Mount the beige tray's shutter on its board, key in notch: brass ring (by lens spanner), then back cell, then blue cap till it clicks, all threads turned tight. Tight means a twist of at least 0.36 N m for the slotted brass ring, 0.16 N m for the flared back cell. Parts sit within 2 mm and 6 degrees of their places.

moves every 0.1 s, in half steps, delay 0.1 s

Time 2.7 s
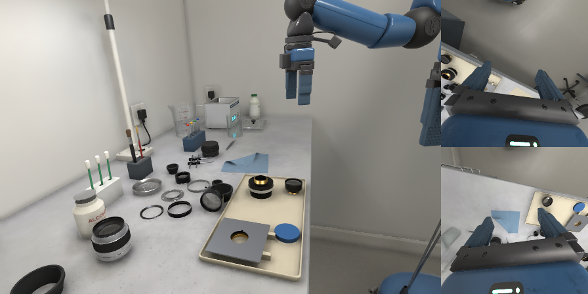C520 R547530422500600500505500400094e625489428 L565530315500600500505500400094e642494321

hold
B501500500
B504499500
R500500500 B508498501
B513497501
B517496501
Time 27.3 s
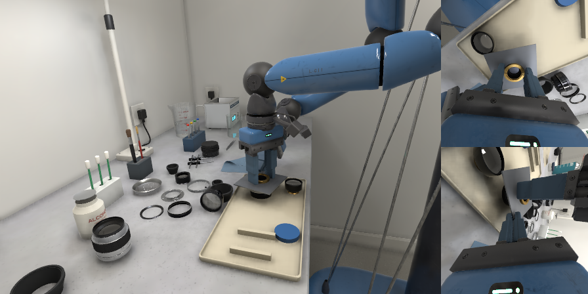C520 R516571402448554433467416458005e614497443 L517569387500600500405500468042e585494348

L497502501498616499500
L497502501500616500500
L496502503500618500500
L498502504500618500500
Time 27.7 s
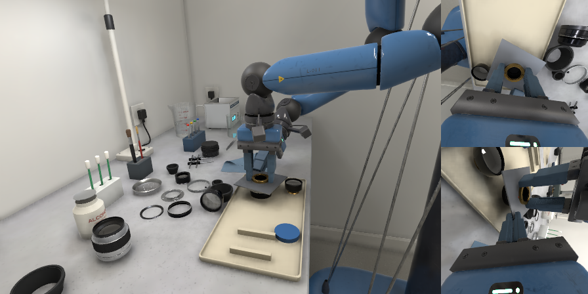C520 R516571402448554433467416458005e614497443 L517570387500600500416500554042e584494348

L498502504500616500500
L500502504500616500500
L500500504500618500500
L500502504501610498510
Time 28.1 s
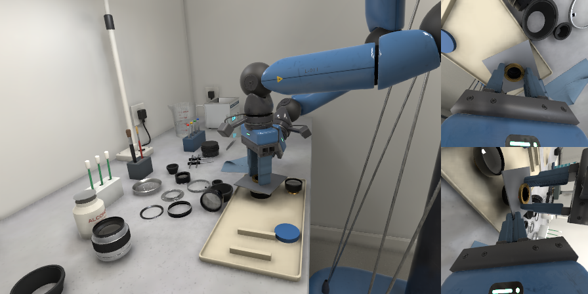C520 R516571402448554433467416458005e614497443 L516570388500600500489500599042e584494349

L501502503501566498508
L500500500500522500500
hold
hold
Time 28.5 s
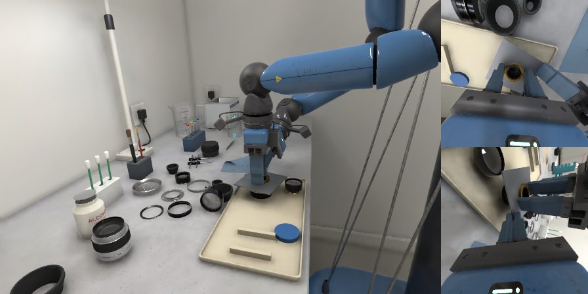C520 R516571402449554433467416458005e614497443 L516570388500600500531500595047e583494349

L499500502
hold
hold
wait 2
L504498497500450500500
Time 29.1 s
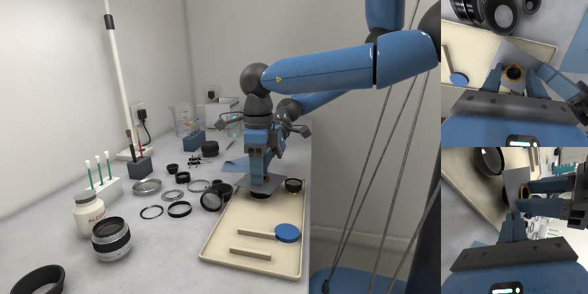C520 R516571402448554433467416458005e614497443 L516570388500600500530500595050e583494349

L506496496500400500500
L505498498500386500500
L503500499500384500500
L500500500500382500500
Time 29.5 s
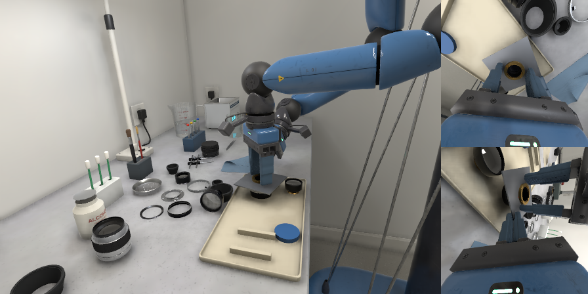C520 R516571402448554433467416458005e614497443 L517569388500600500451500587050e585494348

L498500499500384500500
L498500499500384500500
L500500500500384500500
L500500500500384500500
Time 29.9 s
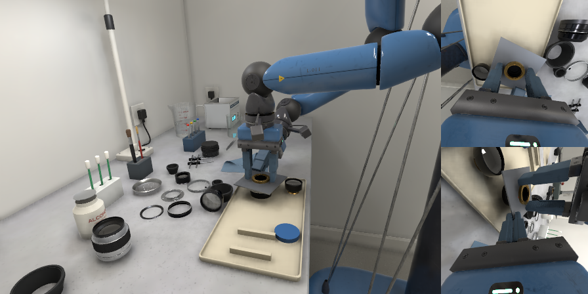C520 R516571402449554433467416458005e614497443 L517569388500600500401500516050e585494348

L500500500500384500500
L500500500500382500500
L500500500500384500500
L500500500500384500500
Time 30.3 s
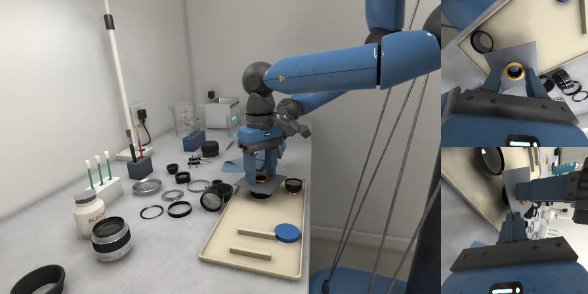C520 R516571402448554433467416458005e614497443 L517569388500600500426500433050e585494348

L500500500500382500500
L500500500500384500500
L500500500500384500500
L500500500502384501500
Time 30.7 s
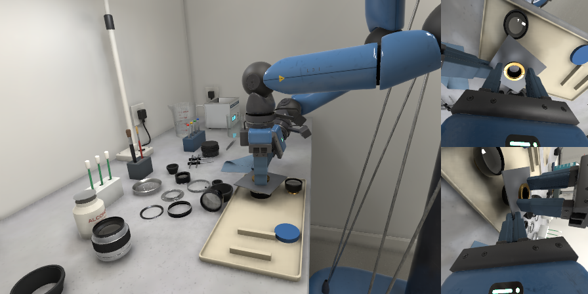C520 R516571402448554433467416458005e614497443 L517569388500600499506499400050e585494348

L500500500502384501500
L500500500500384500500
L497498501500382500500
L498498499500382500500
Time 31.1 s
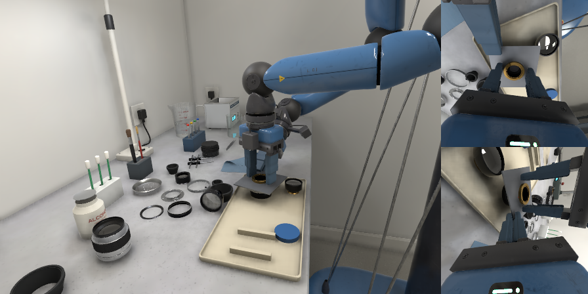C520 R516571402448554433467416458005e614497443 L517569388500600500582500443050e585494348

L500500500500384500500
L500500500500384500500
L500500500500384500500
L500500500502384501500
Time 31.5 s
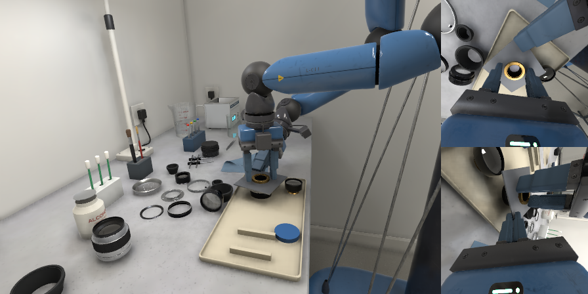C520 R516571402448554433467416458005e614497443 L517569388500600499596500528050e584494348

L500500500502392501481
L500500500500432500500
L500500500
hold
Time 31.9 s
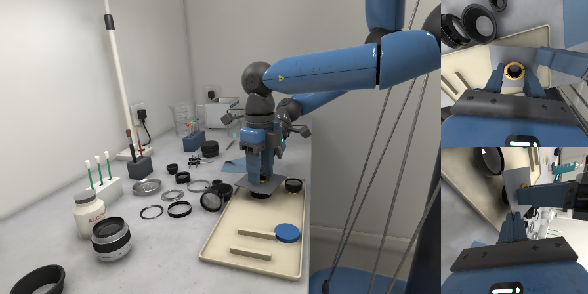C520 R516571402448554433467416458005e614497443 L517569388500600500569500572042e585494348

L500500500500508500490
L500500500500550500490
L500502500500594500490
L500502500500612500500
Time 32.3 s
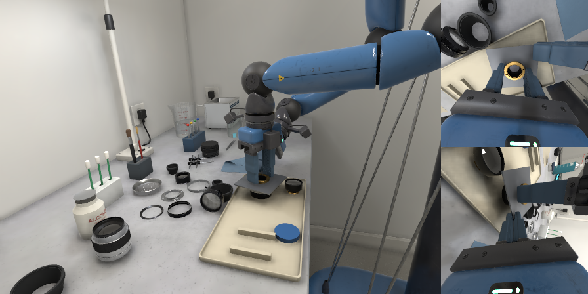C520 R516571402448554433467416458005e614497443 L517569388500600500591500542042e585494348

L500502500500616500500
L500502500500618500500
L500502500500618500500
L500502500500616500500
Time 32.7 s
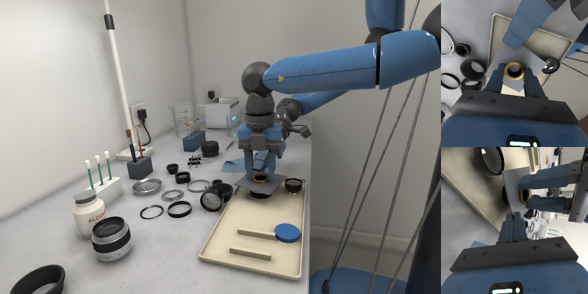C520 R516571402448554433467416458005e614497443 L517569388500600500589500455042e584494348

L500502500500616500500
L500502500500616500500
L500502500500616500500
L500502500500618500500
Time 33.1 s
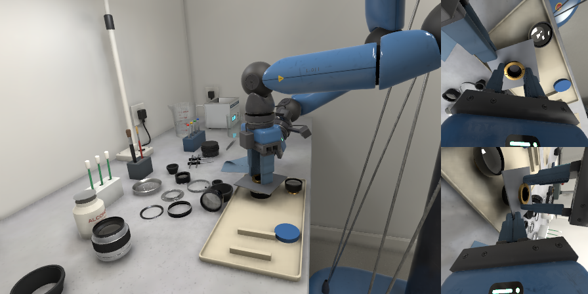C520 R516571402448554433467416458005e614497443 L517569388500600500521500402042e584494348

L500502500500618500500
L500502500500616500500
L500502500500616500500
L500502500500618500500
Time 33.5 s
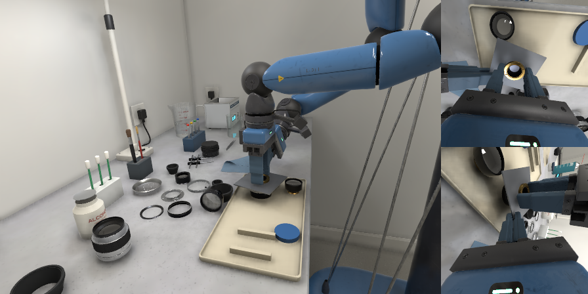C520 R516571402448554433467416458005e614497443 L517569388500600500437500422042e584494348

L500502500500618500500
L500502500500616500500
L500502500500616500500
L500502500500616500500
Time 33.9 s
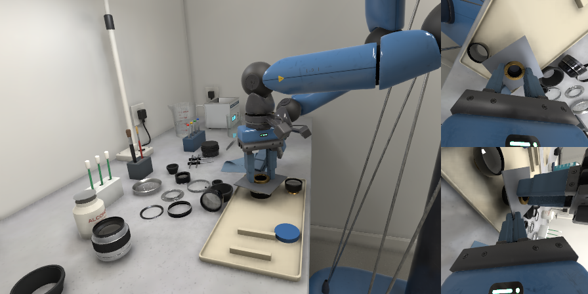C520 R516571402448554433467416458005e614497443 L517569388500600500400500501042e584494348

L500502500500618500500
L500502500500616500500
L500502500500616500500
L500502500500618500500
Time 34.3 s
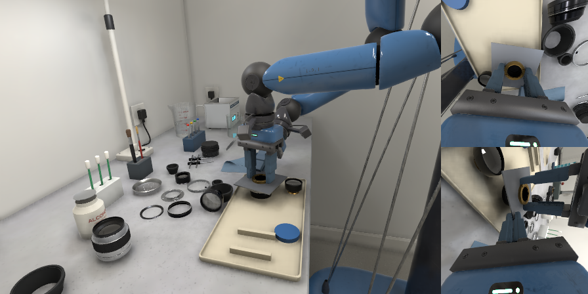C520 R516571402448554433467416458005e614497443 L517569388500600500438500578042e584494348

L500502500500618500500
L500502500500616500500
L500502500500608500510
L500502500500568500508
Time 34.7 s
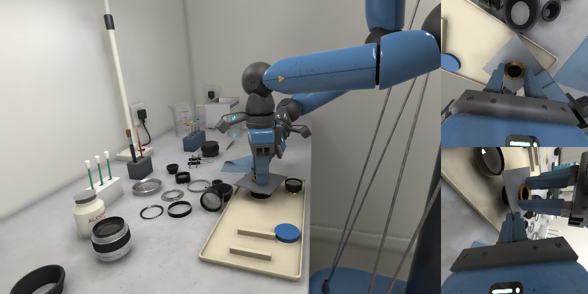C520 R516571402448554433467416458005e614497443 L517569388500600500520500598042e584494348

hold
hold
L500500500500500500500
hold
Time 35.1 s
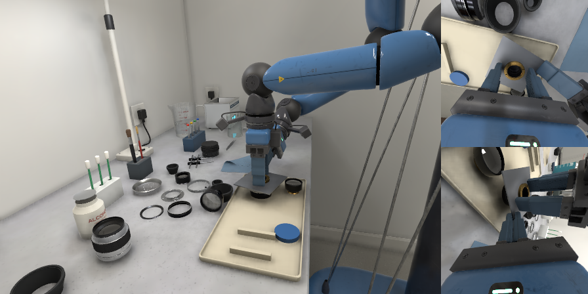C520 R516571402448554433467416458005e614497443 L517570388500600500530500595050e585494348

hold
hold
L500500500500452500500
L500500500500404500500
L498500499500390500500
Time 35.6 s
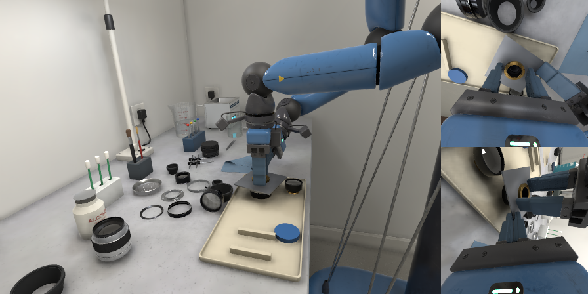C520 R516571402448554433467416458005e614497443 L517570388500600500505500600050e585494348

L498500499500390500500
L500500500500390500500
L500500500500390500500
L500500500500388500500
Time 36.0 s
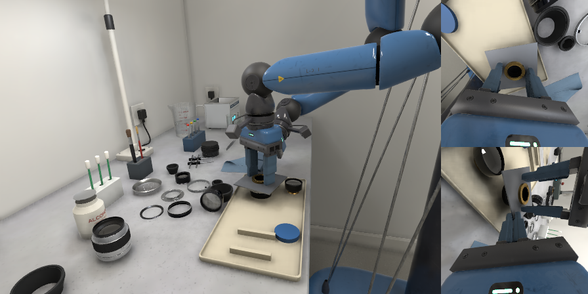C520 R516571402448554433467416458005e614497443 L517570388500600500429500570050e584494348

L500500500500388500500
L500500500500390500500
L500500500500390500500
L500500500500388500500
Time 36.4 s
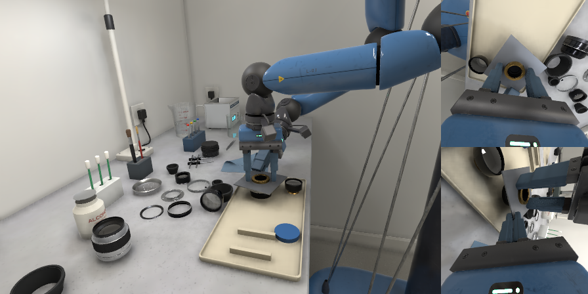C520 R516571402448554433467416458005e614497443 L517570388500600500400500492050e585494348

L500500500500388500500
L500500500500390500500
L500500500500390500500
L500500500500388500500
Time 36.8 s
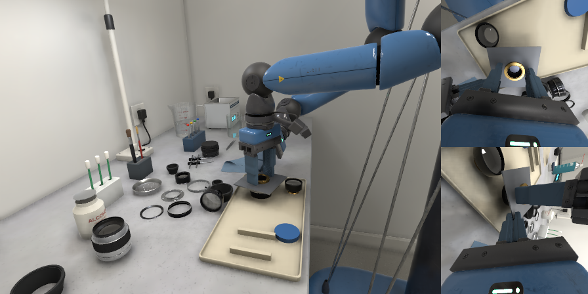C520 R516571402448554433467416458005e614497443 L517570388500600500441500420050e585494348

L500498500500388500500
L500498500500390500500
L498500499500390500500
L498500499500388500500
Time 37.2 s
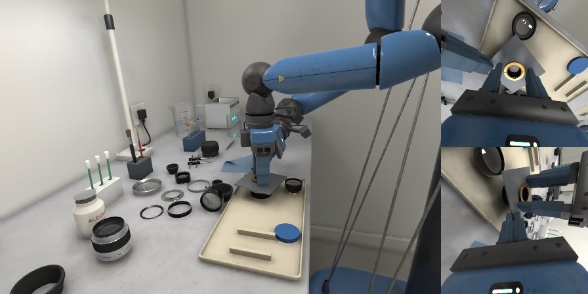C520 R516571402448554433467416458005e614497443 L517569388500600500522500402050e584494348

L500500500500396500481
L500500500500436500500
hold
hold
